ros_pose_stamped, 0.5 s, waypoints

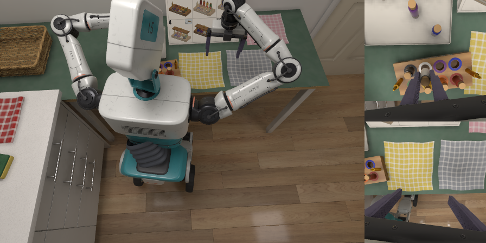R 356 -285 217, 0 0 -100, 0 -100 0, 128. L 375 89 100, 0 1 -100, 30 -96 -1, 25. Base. Camera -346 -195 1002, 40 6 -92, 12 -99 -2
right_pose: {position: {x: 0.3558, y: -0.2849, z: 0.2169}, orientation: {x: -1.000, y: 0.000, z: 0.000, w: 0.001}}
right_gripper: {position: 0.1280}
left_pose: {position: {x: 0.3753, y: 0.0885, z: 0.0998}, orientation: {x: -0.989, y: -0.149, z: -0.002, w: 0.004}}
left_gripper: {position: 0.0255}
base: {forward: 0.0000, left: 0.0000, turn_left: 0.000}

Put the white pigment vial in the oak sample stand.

right_pose: {position: {x: 0.3559, y: -0.2851, z: 0.2165}, orientation: {x: -1.000, y: 0.000, z: -0.001, w: 0.000}}
left_pose: {position: {x: 0.3753, y: 0.0891, z: 0.0766}, orientation: {x: -0.989, y: -0.150, z: 0.001, w: -0.001}}
left_gripper: {position: 0.0184}
base: {forward: -0.0001, left: 0.0000, turn_left: 0.000}
